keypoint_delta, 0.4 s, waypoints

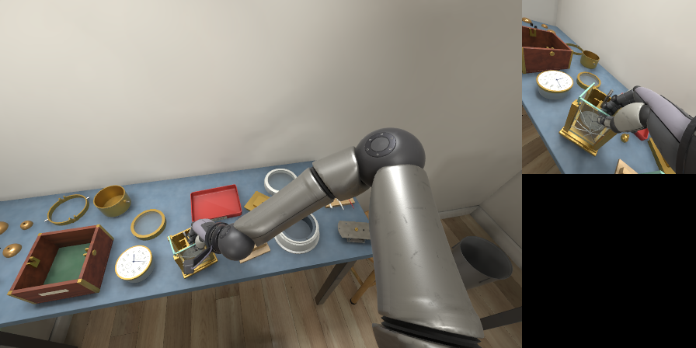R -169 558 261, -38 92 -10, -47 -9 88, 0, tips 13 34 104, 20 44 105, 7 44 104, -8 29 55. Base. Camera 691, 0 74 67, 100 0 0

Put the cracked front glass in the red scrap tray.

R500438501499501500499501500t502525488i497489495m497489494r500500500
